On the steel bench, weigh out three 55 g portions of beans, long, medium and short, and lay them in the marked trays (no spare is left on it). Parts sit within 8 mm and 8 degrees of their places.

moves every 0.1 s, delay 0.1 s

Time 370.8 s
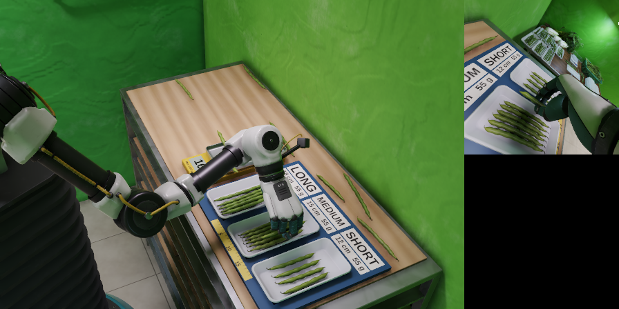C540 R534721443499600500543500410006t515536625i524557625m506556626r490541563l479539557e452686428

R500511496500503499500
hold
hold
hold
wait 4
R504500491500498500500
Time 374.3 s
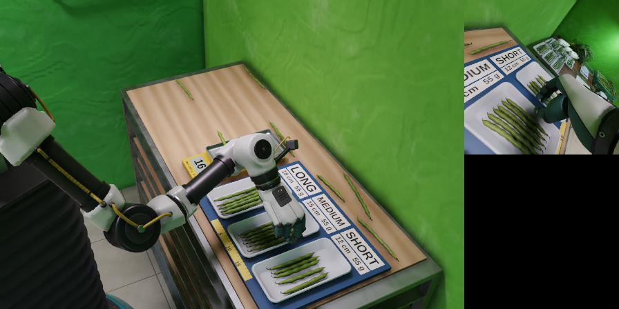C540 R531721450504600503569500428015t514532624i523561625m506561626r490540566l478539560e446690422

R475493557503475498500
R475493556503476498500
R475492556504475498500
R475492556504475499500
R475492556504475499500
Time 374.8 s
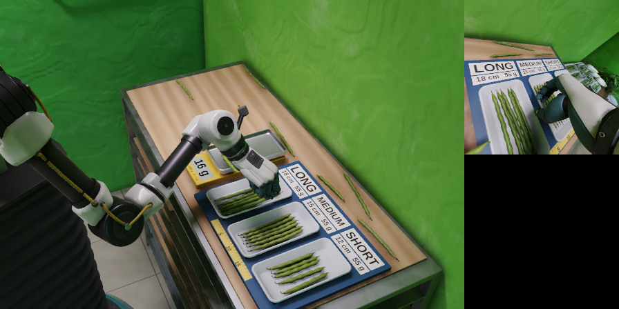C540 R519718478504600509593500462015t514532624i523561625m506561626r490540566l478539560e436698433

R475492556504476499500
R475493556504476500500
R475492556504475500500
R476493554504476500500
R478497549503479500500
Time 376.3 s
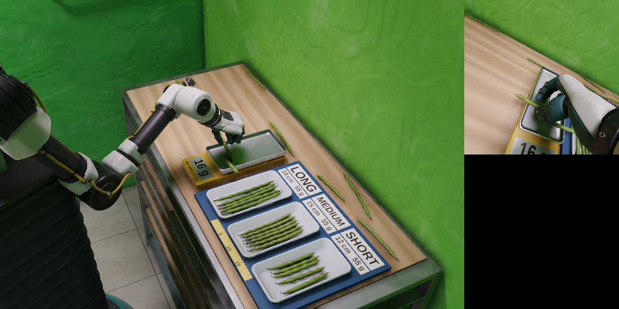C540 R497720529492598519593500538015t514532624i523562625m506561626r490540566l478539560e420700461

R499511498500499500500
R499509498
R499506499
hold
hold
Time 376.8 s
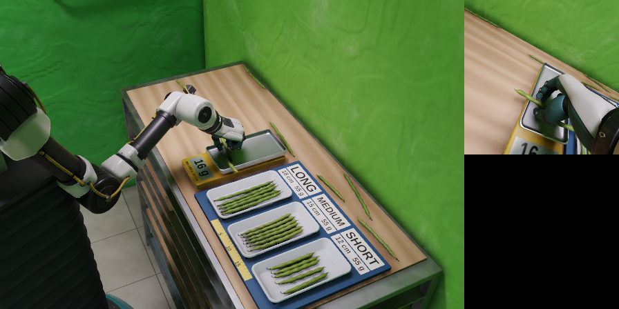C540 R497725528492598519592500539021t515529624i523564625m506564626r490540566l478539560e420701460

hold
Rt500506500i500496500m500494500
hold
Rt500506500i500496500m500494500
Rt500505500i500496500m500494500
Rt500505500i500496500m500494500
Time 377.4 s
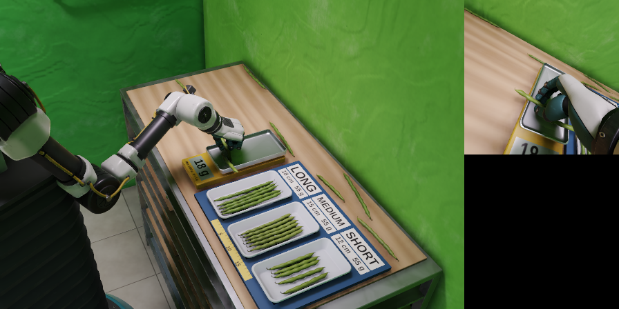C540 R497725528492598519592500539008t515535625i523560625m506557626r490540566l478539560e420701460

Rt499500500i500495500m500499499
Ri500497500
Rt500506498i500499499m500496498l501500499
R499491498500501500500i500501499r500501498l501500498
R500476495500502500500
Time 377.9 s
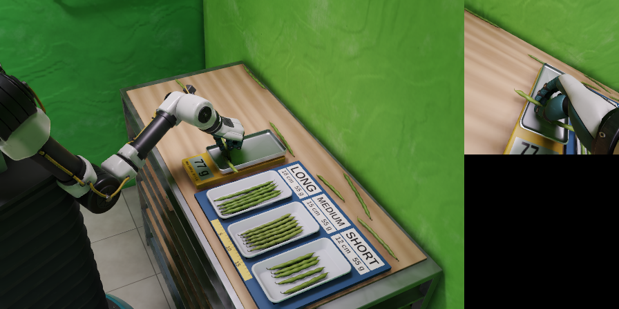C540 R497724528492598519592500538007t515535625i524557625m506556626r490540566l479539559e420701460

R506470482499507499500i500499500r500501498l500500498
R514478462498515499500
R519490447497521500500
R521497442497523500500
R521501443497523500500
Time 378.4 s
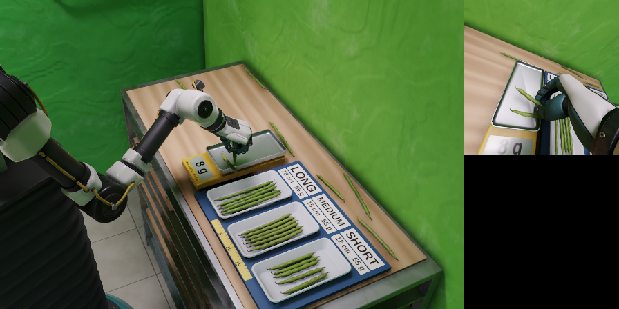C540 R504715510497598518599500515007t516536625i524558626m506556626r490541563l479539557e425701452

R522503443497523500500
R522503444496523500500
R521503444496523500500
R521503444496522501500
R522502443497523501500
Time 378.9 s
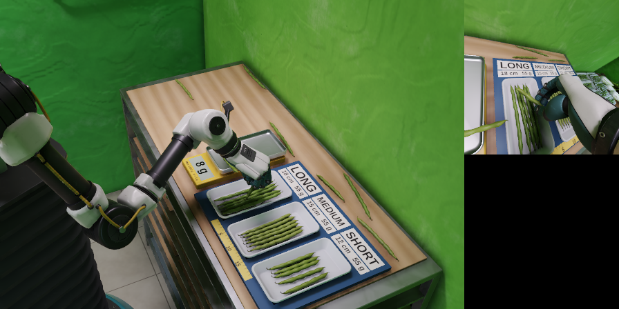C540 R518718476504599511595500468007t516536625i524558626m506556626r490541563l479539557e437697427

R522502444497523501500
R522503444497523502500
R523503443497523502500
R522502443497523502500
R521502445497522502500
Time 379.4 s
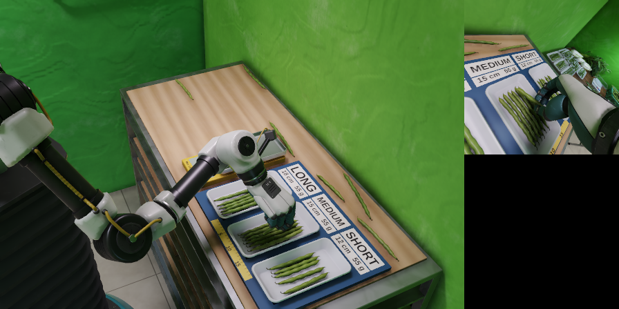C540 R530720447504600505575501434007t516536625i524558626m506556626r490541563l479539557e446688412

R522502445497522502500
R520503450498520502500
R517503457498518502500
R513505466498514501500
R508507477499509501500
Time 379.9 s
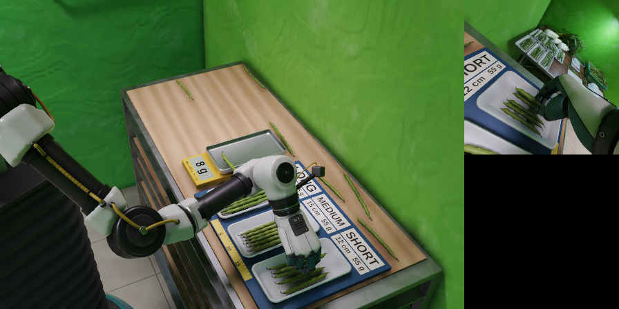C540 R541723420501600501546501411007t516536625i524558626m506556626r490541563l479539557e454678407

R504507488499505500500
R501503496
hold
R498498500500500500500
hold
hold
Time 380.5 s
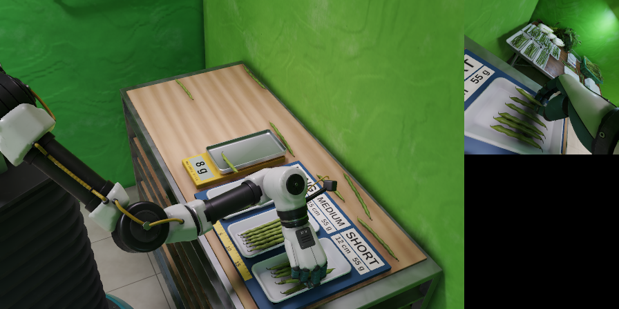C540 R543725415500600500540500408007t516536625i524558626m506556626r490541563l479539557e456677410

R495499508500498500500
R491500516500496500500
R490503519500495500500
R491505518500495500500
R493507512
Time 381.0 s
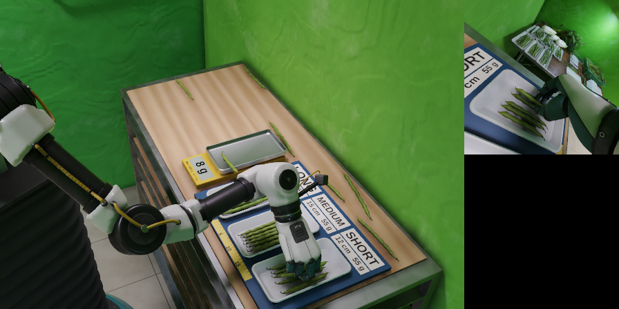C540 R540727422500600500546500411007t516536625i524558626m506556626r490541563l479539557e453681411

R496507504
R498505501
hold
hold
hold
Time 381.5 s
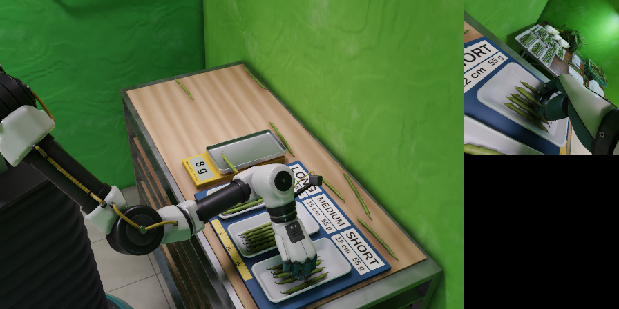C540 R539730423500600500546500411007t516536625i524558626m506556626r490541563l479539557e452682412

hold
hold
hold
Rt500502499m500498499
Rt500499500i500499500m500499500
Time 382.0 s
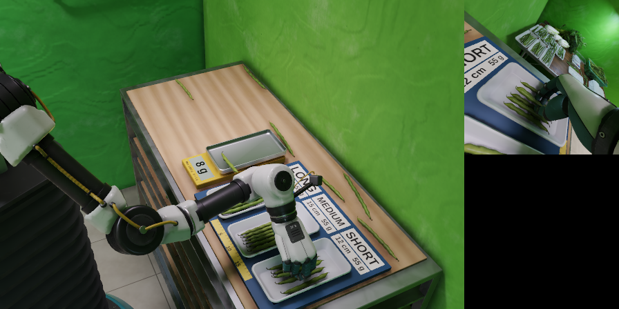C540 R539730423500600500546500411007t516535625i524558626m506556626r490541563l479539557e452682412

Rt500498500i500502500m500502500
Rt500496500i500505500m500505500
Ri500505500
Ri500502500m500505500
Rr500500501l500500501
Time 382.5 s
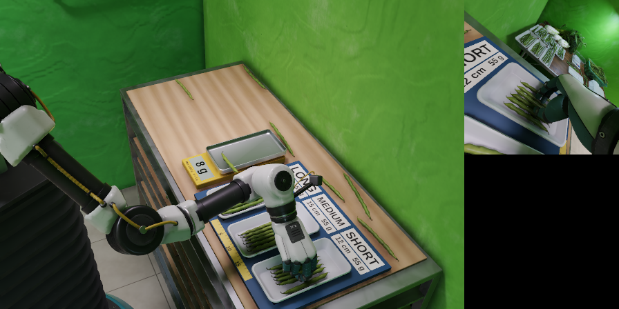C540 R539730423500600500546500411016t515531625i524563626m507561626r490541563l479539557e452682412

hold
R498492504500498500500
R494480512499494500500
R488476526499487501500t500501500r500500501l500500501
R480481542498480502500m500499500r500499501
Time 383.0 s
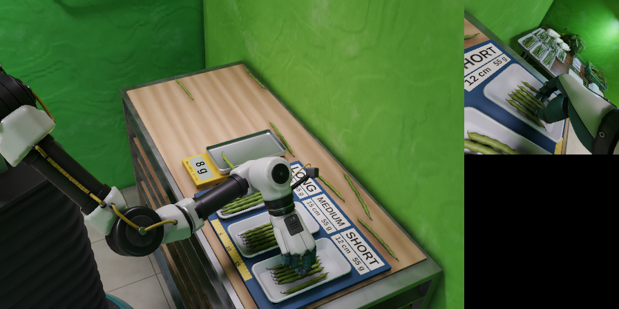C540 R537724429499600499555500416017t516531625i524562625m507563626r490541564l479539558e452682410

R474488554498475503500r500499501
R473493558497473503500r500500501l500500501
R474494558497472503500
R474495557497473502500
R473495557497473502500
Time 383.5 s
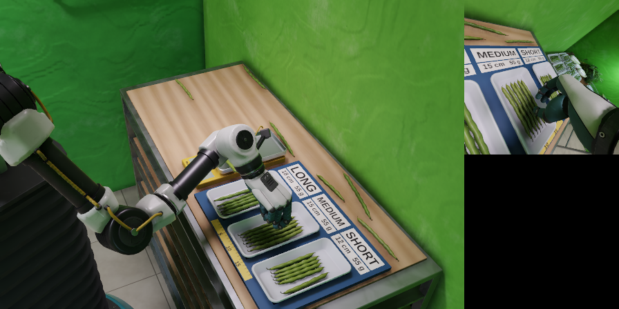C540 R523720458496600492588499452015t516532625i524562625m506562626r490541566l478539559e442694424

R473494558497472502500
R473494558496472501500
R472494558496473500500
R472495557497473500500
R474494555497473500500
